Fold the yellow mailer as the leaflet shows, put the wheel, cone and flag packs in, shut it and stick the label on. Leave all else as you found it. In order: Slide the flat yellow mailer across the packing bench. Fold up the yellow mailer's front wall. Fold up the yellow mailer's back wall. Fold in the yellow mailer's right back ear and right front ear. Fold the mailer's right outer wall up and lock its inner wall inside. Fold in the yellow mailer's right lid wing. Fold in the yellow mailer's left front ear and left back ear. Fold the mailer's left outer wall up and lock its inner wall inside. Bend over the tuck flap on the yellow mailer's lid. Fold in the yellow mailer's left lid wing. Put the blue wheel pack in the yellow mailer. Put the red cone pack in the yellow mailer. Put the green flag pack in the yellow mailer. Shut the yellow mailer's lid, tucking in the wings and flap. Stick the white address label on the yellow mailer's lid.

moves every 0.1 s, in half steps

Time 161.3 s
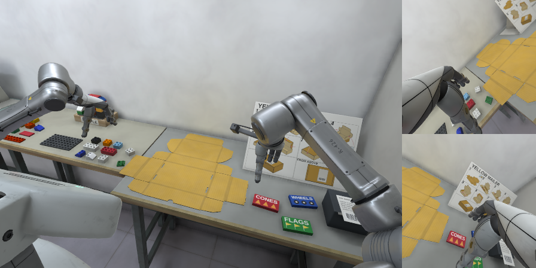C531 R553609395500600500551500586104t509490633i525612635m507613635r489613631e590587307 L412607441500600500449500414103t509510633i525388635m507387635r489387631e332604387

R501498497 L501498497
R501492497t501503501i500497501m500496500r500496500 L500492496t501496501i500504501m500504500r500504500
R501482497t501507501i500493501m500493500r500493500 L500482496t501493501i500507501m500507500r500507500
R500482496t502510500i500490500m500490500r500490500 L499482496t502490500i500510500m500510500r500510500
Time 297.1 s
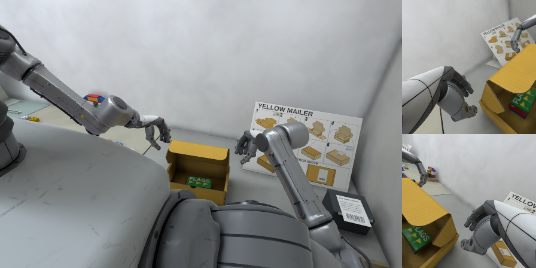C531 R543620423470595513481481596030t515528634i525573635m507574635r489574632e577615314 L469617437533594505448522418031t515473634i524426635m507426636r489425631e365528403

R520530507499462492500 L509412451539496495500
R520532507499460492500 L532434455540496497500i500497500
R521534511499460492500 L549450459540496497500
R519538516499464492500 L554460462540498497500e569508527
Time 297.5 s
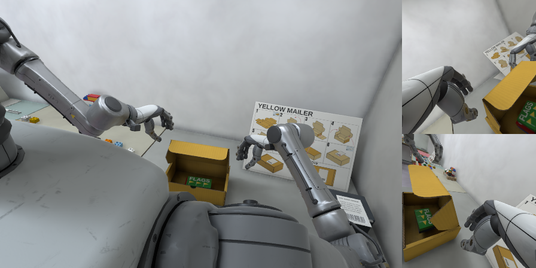C531 R547626424473596505457483589030t515528634i525573635m507574635r489574632e581608318 L473602430535589529451544425041t514478634i525420635m507420636r489420631e369524403

R497552536498478494500 L562474461539498495500e592518532
R470566555 L568488460541496495500
R443570551 L570498460541496495500
R428562537502500499500 L569502462540496497500e619556524
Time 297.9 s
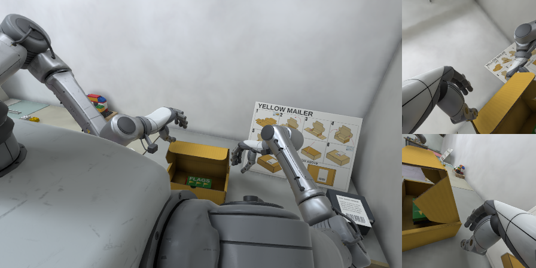C531 R544640434475597500445486582030t515528634i525573635m507574635r489574632e574608328 L487597423537574556455567441041t514478634i525420635m507420636r489420631e389530409

R443534514 L569500462540498497500e621552513
R471512496 L570500460542498497500e618556505
R490500487 L572500459541496495500e603576500
R493500488e497506499 L572502463539496495500e581596494
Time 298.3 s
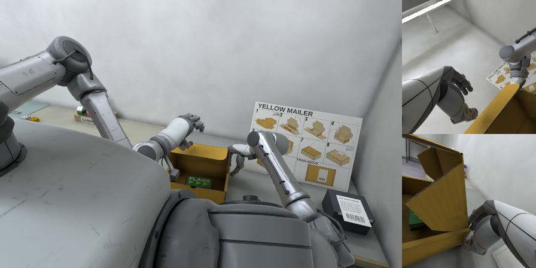C531 R536645435475597501444485582030t515528634i525573635m507574635r489574632e570612329 L502597416537555575458582461041t514478634i525420635m507420636r489420631e412542410

R494500491e496506500 L563510469531498496500e557602491
L553516475523498498500e538596487
L541526479512500497500e525584486
L533534481e514576486
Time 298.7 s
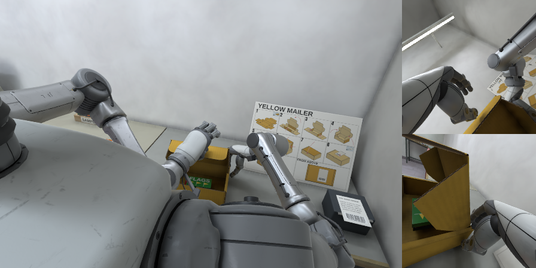C531 R536645434475597501445485582030t515528634i525574635m507574635r489574632e570613328 L514600411536541584460588475041t514478634i525420635m507420636r489420631e422561408

L516540476e500576485
L502544473e490576485
L493546472e485576482
L490550476t500503500e484572481
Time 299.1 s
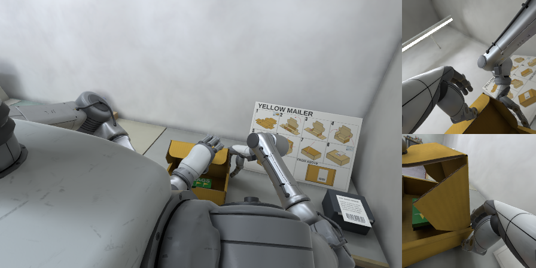C531 R536645434475597501445485582030t515528634i525574635m507574635r489574632e570613328 L516608406537540584460588475040t514476634i525420635m507420636r489420631e421577404

Ri500500501 L493548483498500501500e489556483
L496542489492500501500e491534488
L497526499480500504500t500500501e487510499
L498512507468500506500t500499500
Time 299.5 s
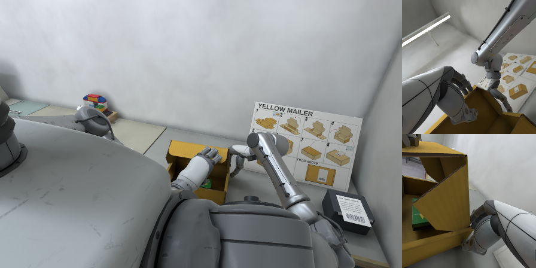C531 R536645434475597501445485582030t515528634i525574636m507574635r489574632e570613328 L515617404536546581459586470043t514479634i525420635m507420636r489420631e419585402

Ri500499499 L501504513462500506500t500499500
L500502515460500507500
L500504515460500507500e473480513
L500506515460500507500m499501500e477474513
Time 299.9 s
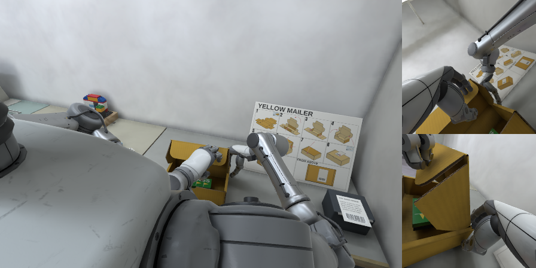C531 R536645434475597501445485582030t515528634i525574635m507574635r489574632e570613328 L516619406533569565454572447042t514478634i525420635m507419635r489420631e414583404

L501506514460500507500
L501506514464500506500
L499502509475502503500
hold
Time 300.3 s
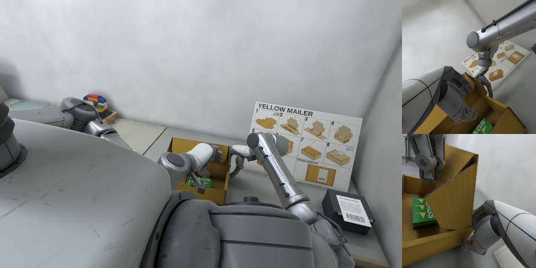C531 R536645434475597501445485582031t515528634i525575635m507574635r489574632e570613328 L516621408529583548452556433041t514478634i525420635m506420635r489421631e410579406

Ri500498500
Lr499498501
hold
Ri500498499 L497494497498500501500
